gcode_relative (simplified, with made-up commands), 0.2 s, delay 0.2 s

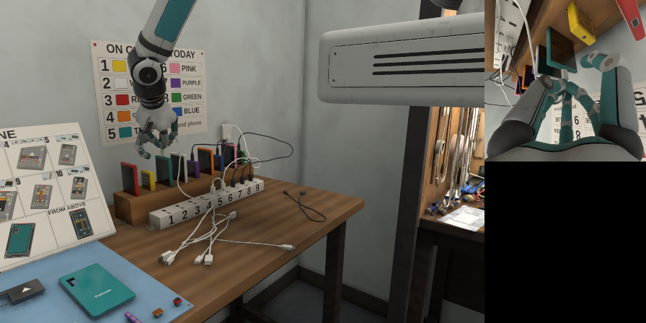R 745 39 192, 41 -40 -82, 85 -16 50, 0, tips 0 -4 143, 48 -15 147, 5 6 143, -4 12 146, -9 2 146. Base. Camera -31 560 354, 65 -72 -23, -74 -67 -1

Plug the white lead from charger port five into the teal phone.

G91 G1 X0.4 Y0.5 Z4.6
M100 (ring) -0.1 1.0 0.0
